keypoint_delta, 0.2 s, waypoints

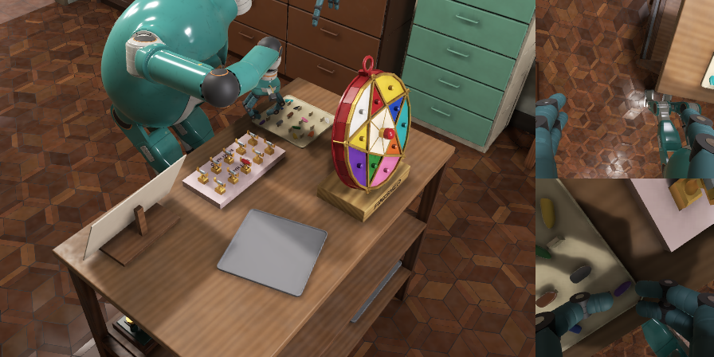R 3 1052 1407, -7 100 -3, -94 -8 -32, 22, tips 0 -20 129, 12 18 130, -12 19 130. L 210 879 1766, 1 100 -1, -50 0 -87, 126, tips 0 75 145, 12 -74 147, -12 -74 147. Base. Camera 1090, 1 68 73, 100 -2 0

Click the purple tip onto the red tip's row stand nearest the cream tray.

R498502499492498493513501521t500506498i500496498m500496498 L500500500500501500500501500
